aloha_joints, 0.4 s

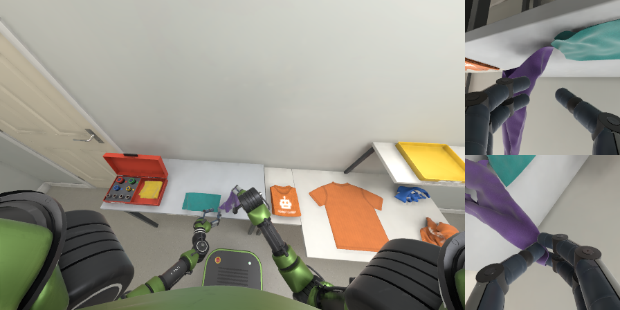R joints -37 -13 120 -13 -96 -16, 432 13 279, 62 45 -64, 28 63 72, 0, tips 0 -6 145, 12 3 147, -12 1 147. L joints -38 -31 85 -91 -48 8, 360 131 97, 76 -42 -50, 48 88 0, 30, tips 0 24 145, 12 -23 146, -12 -23 147. Torso joints 840. Base. Camera 104 7 1036, 59 5 -81, 8 -100 0
[-0.659, -0.536, 1.481, -1.589, -0.830, 0.140, 0.24, 0.000, 0.024, 0.145, 0.012, -0.023, 0.146, -0.012, -0.023, 0.147, -0.653, -0.220, 2.093, -0.231, -1.668, -0.274, 0.00, 0.000, -0.006, 0.145, 0.012, 0.003, 0.147, -0.012, 0.001, 0.147, 0.840, 0.000, 0.000, 0.000]

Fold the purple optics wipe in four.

[-0.851, -0.529, 1.465, -1.473, -1.028, 0.181, 0.24, 0.000, 0.025, 0.145, 0.012, -0.023, 0.146, -0.012, -0.024, 0.147, -0.686, -0.208, 2.096, -0.169, -1.695, -0.155, 0.00, 0.000, 0.015, 0.133, 0.012, -0.015, 0.138, -0.012, -0.016, 0.137, 0.840, 0.000, 0.000, 0.000]
